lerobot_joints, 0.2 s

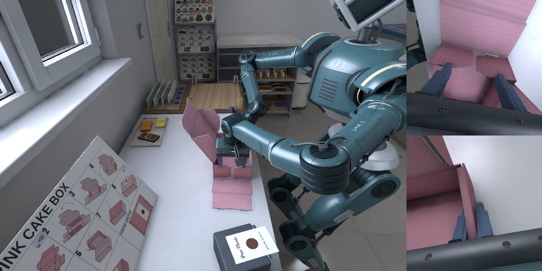R joints 78 33 -114 120 -150 79 -71, 427 -114 22, 57 -5 -82, -10 -100 0, 10. L joints 79 42 -94 104 -91 68 -35, 432 106 77, -3 -28 -96, 99 -11 0, 72. Torso joints 343. Base. Camera 512 782 641, 3 -84 -54, -100 -1 -4
{"right_j1.pos": 78.0, "right_j2.pos": 33.0, "right_j3.pos": -113.8, "right_j4.pos": 120.0, "right_j5.pos": -149.9, "right_j6.pos": 78.5, "right_j7.pos": -70.8, "right_grip.pos": 9, "left_j1.pos": 79.5, "left_j2.pos": 41.6, "left_j3.pos": -93.5, "left_j4.pos": 104.2, "left_j5.pos": -90.9, "left_j6.pos": 68.3, "left_j7.pos": -35.2, "left_grip.pos": 66, "t1.pos": 342.6, "forward.pos": 0.0, "left.pos": 0.0, "turn_left.pos": 0.0}

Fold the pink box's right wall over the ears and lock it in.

{"right_j1.pos": 76.9, "right_j2.pos": 32.7, "right_j3.pos": -114.8, "right_j4.pos": 118.9, "right_j5.pos": -151.8, "right_j6.pos": 77.3, "right_j7.pos": -70.5, "right_grip.pos": 8, "left_j1.pos": 80.4, "left_j2.pos": 42.1, "left_j3.pos": -92.7, "left_j4.pos": 104.7, "left_j5.pos": -89.9, "left_j6.pos": 69.3, "left_j7.pos": -35.1, "left_grip.pos": 31, "t1.pos": 340.6, "forward.pos": 0.0, "left.pos": 0.0, "turn_left.pos": 0.0}
